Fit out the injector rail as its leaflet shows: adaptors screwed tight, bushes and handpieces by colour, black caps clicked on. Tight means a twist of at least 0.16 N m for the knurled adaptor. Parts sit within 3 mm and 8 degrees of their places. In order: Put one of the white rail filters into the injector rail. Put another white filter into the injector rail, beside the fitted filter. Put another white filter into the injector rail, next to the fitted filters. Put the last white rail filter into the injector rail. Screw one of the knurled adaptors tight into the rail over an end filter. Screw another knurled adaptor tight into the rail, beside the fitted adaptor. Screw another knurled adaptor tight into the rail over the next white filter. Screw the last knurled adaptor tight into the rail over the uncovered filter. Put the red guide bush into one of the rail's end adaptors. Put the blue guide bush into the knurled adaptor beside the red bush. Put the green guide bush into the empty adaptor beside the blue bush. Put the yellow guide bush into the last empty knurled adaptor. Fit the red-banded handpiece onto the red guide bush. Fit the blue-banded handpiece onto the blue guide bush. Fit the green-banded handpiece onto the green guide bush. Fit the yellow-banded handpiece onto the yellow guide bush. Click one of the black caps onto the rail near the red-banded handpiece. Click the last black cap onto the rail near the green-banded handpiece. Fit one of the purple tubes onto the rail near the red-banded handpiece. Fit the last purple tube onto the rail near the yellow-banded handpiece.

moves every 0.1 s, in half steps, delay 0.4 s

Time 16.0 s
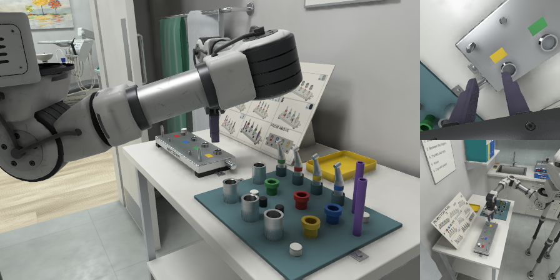C519 R502573463500600499496501600033e520515375

R547504397500530500500
R540512408498526500500
R531524427498520500500
R522528454498514500500
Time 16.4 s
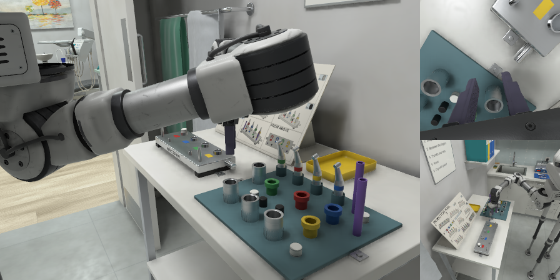C519 R511573441500600499518501598033e518514352

R510522479
R502514496
R500506500500500500500
hold
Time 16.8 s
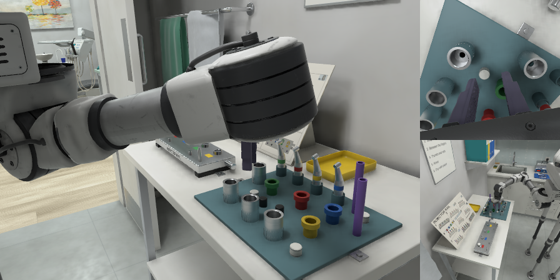C519 R519576422500600500536500593033e511516333

R500500500
hold
R500508500
R500522500
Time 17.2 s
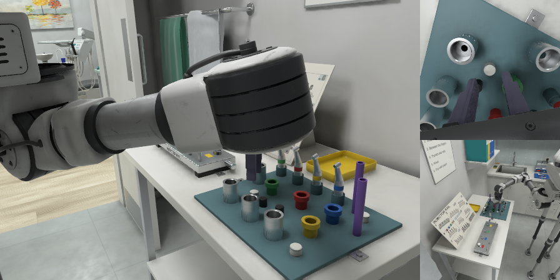C519 R521579419500600499539501592033e510518331

R500534500
R500542500
R500540500
R500536500
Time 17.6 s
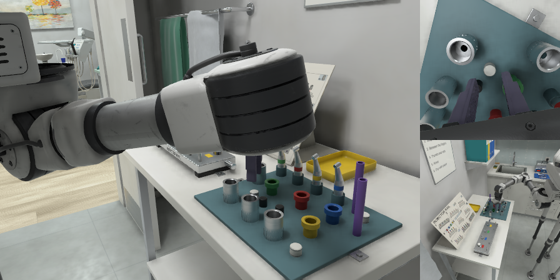C519 R521580419500600499539501592033e510518330

R500524500
hold
hold
R498500500500500500483
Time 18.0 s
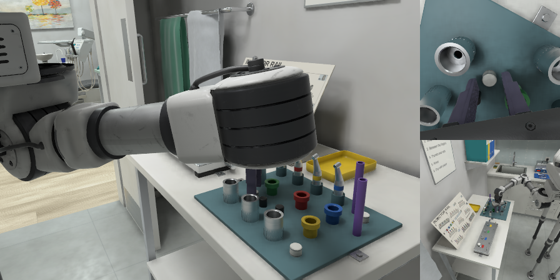C519 R521589419499600499539501592033e511522331

hold
R500500500
hold
hold
hold
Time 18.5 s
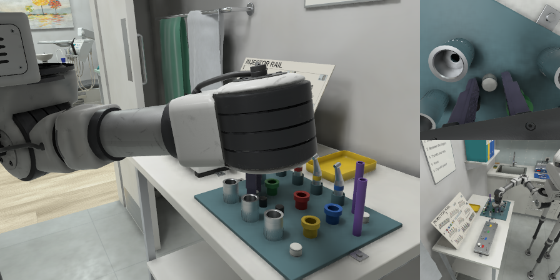C519 R521591419500600499539501592033e512523331

R500496500500500500495
R498480502
R495460511
R485448536
R476446563
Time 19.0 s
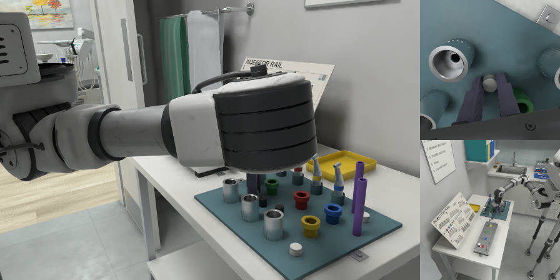C519 R521591419500600499539501592019e512523331

R468456583
R461470594
R459482598
R459488598
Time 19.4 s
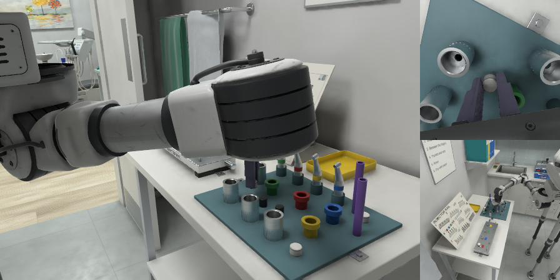C519 R519584423500600499539501592019e512520334

R457492598
R457494600
R459494600
R459492600
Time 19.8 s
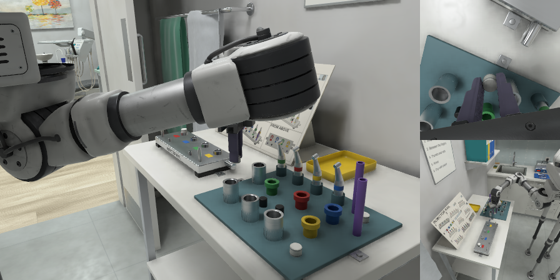C519 R511577442500600499539501592019e518515353

R459492598
R459492598
R459492598
R459494600
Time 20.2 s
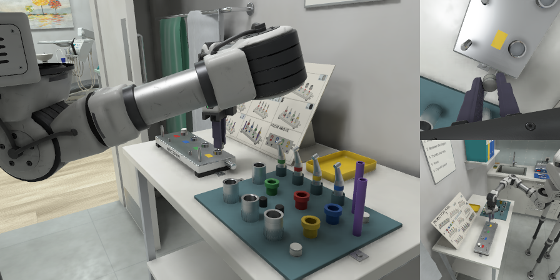C519 R502575463499600498539502592019e520513376

R459502598
R461510594
R469524575
R481534550
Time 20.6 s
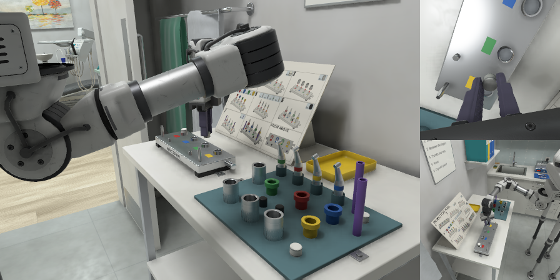C519 R494573484499600498539502592019e516513398

R492532525
R497520508
R500510500
hold
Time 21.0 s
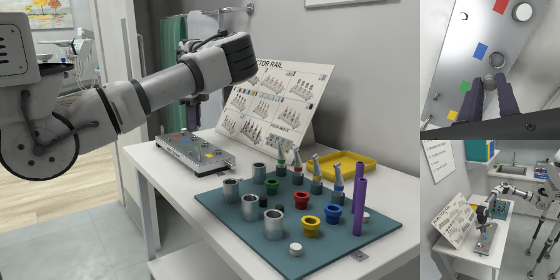C519 R485575503499600498539502592019e508516417

hold
R500500500
hold
R500504500
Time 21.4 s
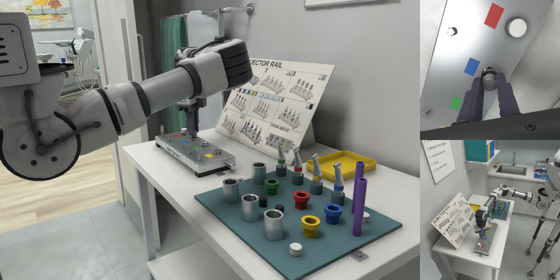C519 R484580507500600499539501592019e507519420

R500508500
R500510500
R500510500
R500510500
R500510500
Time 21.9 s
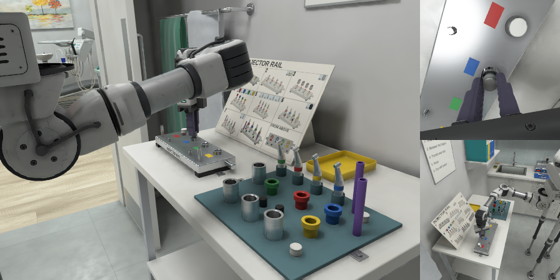C519 R484581507499600499539501592019e507519420

R500506500
hold
hold
R500500500
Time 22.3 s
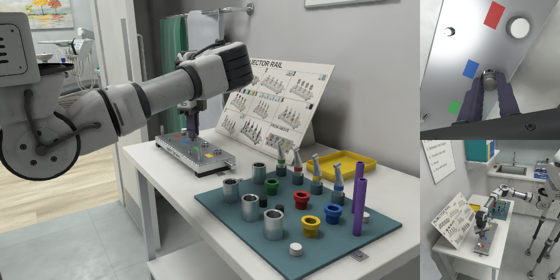C519 R484583507499600499539501592019e508520420

hold
hold
hold
R500500500500500500514
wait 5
R502494498
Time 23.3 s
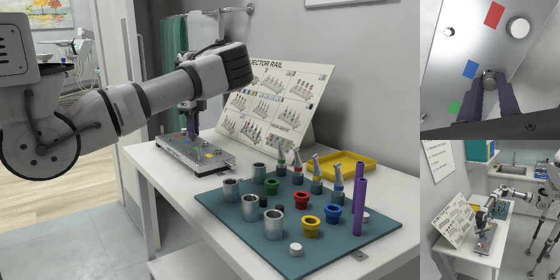C519 R484583507499600499539501592027e508520420

R503476494
R508460479
R515452450
R527456421
R533470405
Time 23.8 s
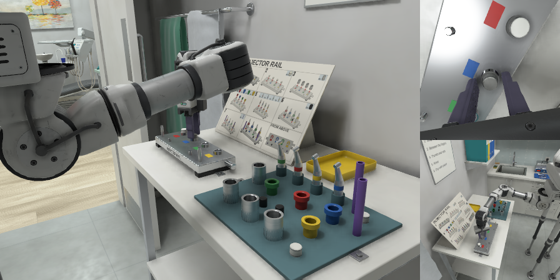C519 R484582506499600499539501592033e508520420

R535486398
R535496396
R534500394
R536502394
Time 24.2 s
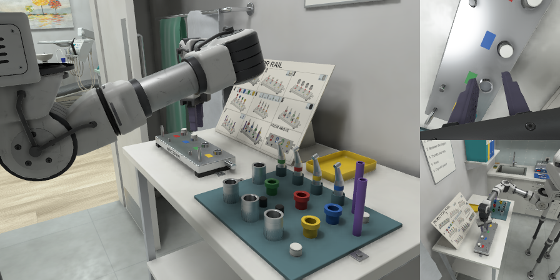C519 R488572494500600499539501592033e512514410

R537502396
R535504396
R535504396
R536502394
